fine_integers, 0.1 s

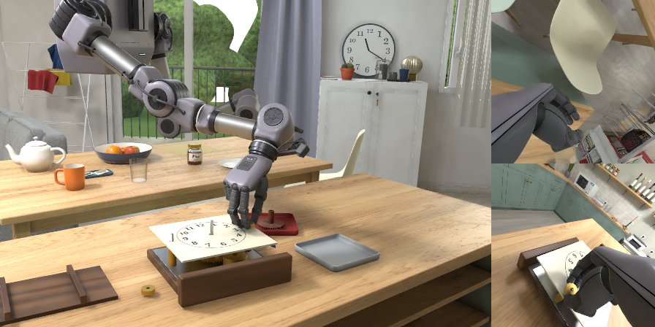R 607 -437 944, 1 -1 -100, -36 -93 1, 17, tips 14 30 124, 22 61 125, 5 63 126, -12 43 55, -28 40 51. L 558 308 999, 84 55 4, -3 -2 100, 17, tips 15 -31 124, 22 -62 125, 5 -63 125, -12 -63 121, -32 -64 109. Base. Camera 891 -1374 1301, -29 93 -23, 95 31 2
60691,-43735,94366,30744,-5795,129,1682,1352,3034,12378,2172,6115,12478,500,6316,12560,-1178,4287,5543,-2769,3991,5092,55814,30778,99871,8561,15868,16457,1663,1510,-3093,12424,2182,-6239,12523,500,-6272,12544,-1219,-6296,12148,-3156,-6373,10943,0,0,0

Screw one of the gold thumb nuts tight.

60622,-43656,94360,30769,-5807,116,316,1486,3242,12380,2173,6024,12480,500,6118,12560,-1162,4243,5580,-2735,3947,5113,55760,30795,99850,8567,15870,16457,1650,1506,-3059,12428,2144,-6238,12523,500,-6351,12515,-1192,-6289,12146,-3186,-6311,10887,1,-3,-1
